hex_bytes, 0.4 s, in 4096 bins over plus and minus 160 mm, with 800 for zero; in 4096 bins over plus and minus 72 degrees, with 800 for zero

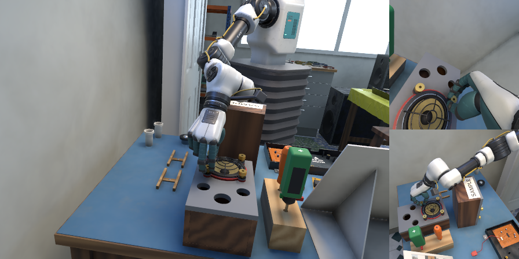R 59 318 577, 0 100 0, -36 0 -93, 7, tips 17 36 123, 24 53 124, 7 63 126, -9 43 56, -22 42 50. Base. Camera 456, 2 36 93, 100 -7 0

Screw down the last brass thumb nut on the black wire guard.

7FB7FE7FC800800800CE17F17D780580786080A8017FF7F37F27E786E8017EC84F8007FF7FF
